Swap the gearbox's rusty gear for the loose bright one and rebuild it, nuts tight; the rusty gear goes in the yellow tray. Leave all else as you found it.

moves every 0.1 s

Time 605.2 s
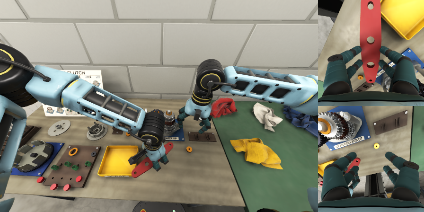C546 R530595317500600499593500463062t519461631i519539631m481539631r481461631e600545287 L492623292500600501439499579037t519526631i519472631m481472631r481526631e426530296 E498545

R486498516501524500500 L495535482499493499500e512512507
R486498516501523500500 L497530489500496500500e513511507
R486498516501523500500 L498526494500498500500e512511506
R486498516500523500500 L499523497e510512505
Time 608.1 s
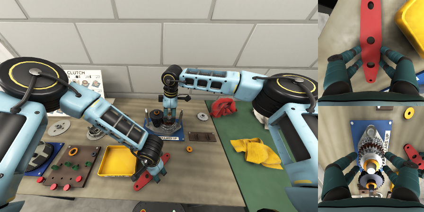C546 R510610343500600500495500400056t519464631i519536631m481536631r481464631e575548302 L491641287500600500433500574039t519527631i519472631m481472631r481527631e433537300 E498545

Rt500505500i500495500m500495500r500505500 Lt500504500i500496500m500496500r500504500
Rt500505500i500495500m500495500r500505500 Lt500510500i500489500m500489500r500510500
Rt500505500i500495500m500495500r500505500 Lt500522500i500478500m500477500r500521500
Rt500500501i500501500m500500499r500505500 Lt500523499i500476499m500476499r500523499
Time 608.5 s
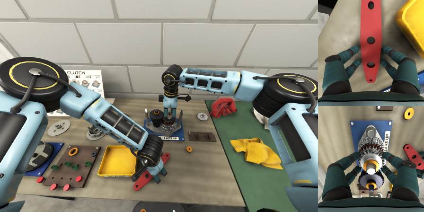C546 R511610343500600500495500400048t519469631i519533631m481532631r481468631e575548302 L491641287500600500433500574059t519538631i519463631m481463631r481537631e433537300 E498545

Rt500503499i500494499m500494499r500506499 Lt500519498i500479498m500479498r500520498
Rt500508499i500487498m500487498r500512498 Lt500503500i500493499r500506500
Rt500512497i500481496m500481496r500517496 L499498499t500496501i500503500m500502500r500497500
Lt500493501i500507501m500507501r500494501
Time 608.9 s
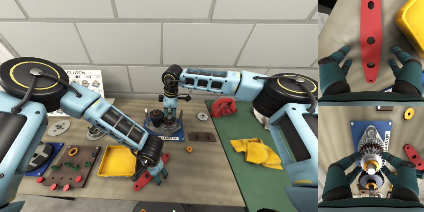C546 R511610343500600500495500400044t519470631i519531631m481531631r481470631e575548302 L491641287500600500433500575089t519551631i519447630m481445630r481552630e433537300 E498545

R499498499 L499496499i500506501m500508501
R499491499t499508499i500486497m500482496 L500489499m500505501
R499483499m500483496r500518496 L500478500
R499475498r500518495 L500463504500502500500
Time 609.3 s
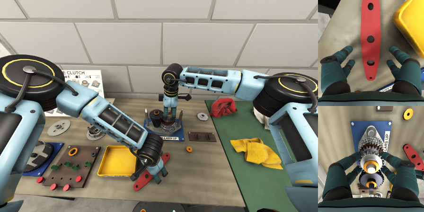C546 R511608343500600500495500400041t519472631i519529631m481531631r481470631e575547302 L491638287500600500433500575079t519547631i519452631m481452631r481548631e432536299 E498545

R499471498 L500451510500505500500
R501468496 L500446522500510500500
R505468492t500508498r500517496 L501447533500515500500
R516474479e521486489 L502451543500519500500
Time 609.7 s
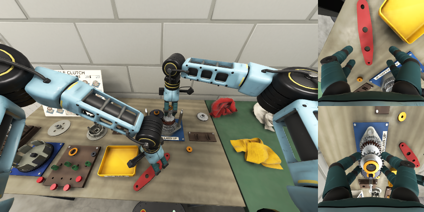C546 R511598342500600500495500400041t519472631i519529631m481531631r481470631e576543301 L491622294500600500441500580079t519547631i519452631m481453631r481547631e424529295 E498545

R528482465e536489483 L503454548500522501500
R539492453499501500500e548494476 L504455551500523501500
R543502447 L504456551500523501500
R542517448 L503457552500523500500
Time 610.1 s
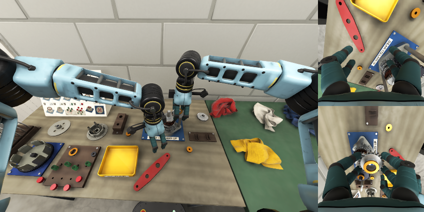C546 R522595329500600501494501400041t519472631i519529631m481531631r481470631e590540294 L492607310500600500463500593079t519547631i519452631m481453631r481547631e421528294 E498545

R537532454 L502460554500523500500
R529547462 L502468558500523500500
R523556470 L502479561501523500500
R518560476 L503496559501521500500
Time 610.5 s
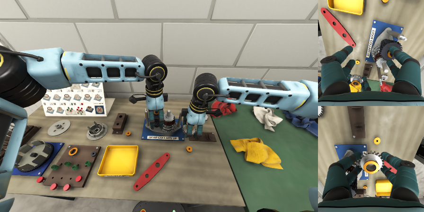C546 R532608316500600500494500400041t519472631i519529631m481531631r481470631e602547286 L494595330500600499488501599079t519547631i519452631m481453631r481547631e425531296 E498545

R514559480e513522492 L502510553501518500500
R510553484e507520496 L501525536501512500500
R506546488e503516499 L500535518
R503538492e501513501 L499537505
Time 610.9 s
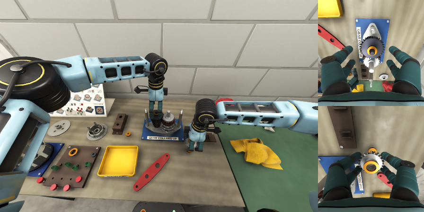C546 R536628311500600499494499400041t519472631i519529631m481531631r481470631e605554283 L494602343500600499505501600079t519547631i519452631m481453631r481547631e432538299 E498545

R501531495 L498532500
R500525497 L498521499
R500521498
R500513499
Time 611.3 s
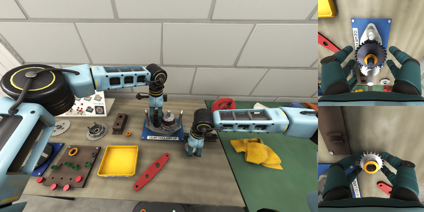C546 R537637310500600499494499400041t519472631i519529631m481531631r481470631e605558284 L494610344500600500505500600079t519547631i519452631m481453631r481547631e432541300 E498545

R499506499
hold
hold
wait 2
Rt500506499i500489498m500487498r500513497 Lt500494500i500505500m500505500r500495500
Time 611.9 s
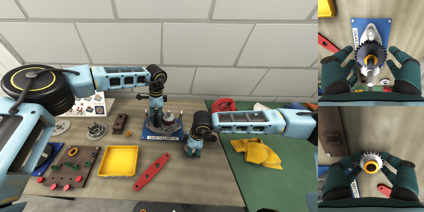C546 R537639310500600500494500400041t519472631i519529631m481531631r481470631e604558285 L494610344500600500505500600079t519547631i519452631m481453631r481547631e432541301 E498545

Rt500502499i500496499m500496499r500504499
Rt500499500i500501500m500501500r500499500 Lt500495500i500505500r500495500
Rt500497500i500503500m500503500r500497500 Lt500495500i500505500m500505500r500495500
Rt500495500i500505500m500505500r500495500 Lt500495500i500505500m500505500r500495500
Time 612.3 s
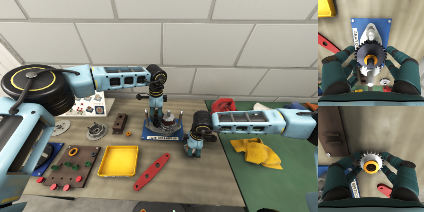C546 R537639310500600500494500400045t519470630i519531631m481533631r481468631e604558285 L494610344500600500505500600067t519541631i519457631m481458631r481542631e432541301 E498545

R500498499t500485500i500514500m500514500r500487500 Lt500495500i500505500m500505500r500495500
Ri500515500m500514500 Lt500501500i500501500m500499500r500495500
R499496499t500491500i500509500m500507500r500493500 Lt500497500i500505500m500505500
R499488499i500503500m500501500 Lt500492499i500512499m500512499r500489499
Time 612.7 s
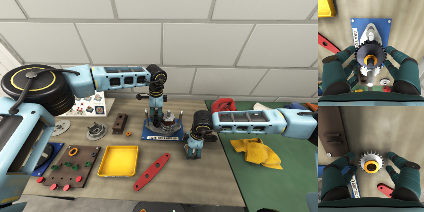C546 R537638310500600500494500400071t519457631i519544631m481545631r481457631e605558285 L494610344500600500505500600065t519540631i519459631m481458631r481540631e432541301 E498545

R499478499i500499500m500498500 Lt500487499i500518498m500519498r500483498
R497462502 Li500518498m500519498r500482498
R495449505 L500498499i500516498
R491441509 L500491499
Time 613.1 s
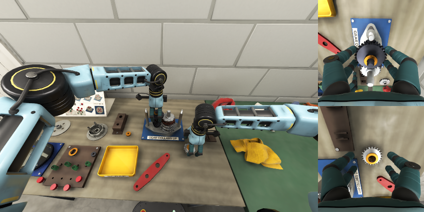C546 R537628311500600500494500400071t519456631i519544631m481544631r481457631e606555284 L494610344500600500505500600059t519537631i519462631m481460631r481539631e432541301 E498545

R488437512e492475505 L500483499
R484437516e487474509 L500475499
R481438520e482473512 L499470498
R476444526e474475517 L496466498
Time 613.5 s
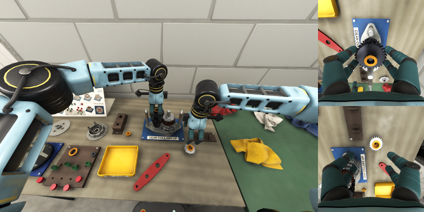C546 R532607316500600500494500400071t519456631i519543631m481544631r481457631e602546286 L495604344500600500505500600059t519537631i519462631m481460631r481539631e432539300 E498545

R471452533 L490466496
R465467540 L472474492
R460481546 L453484488500501500500
R456494548 L438493484e444492483
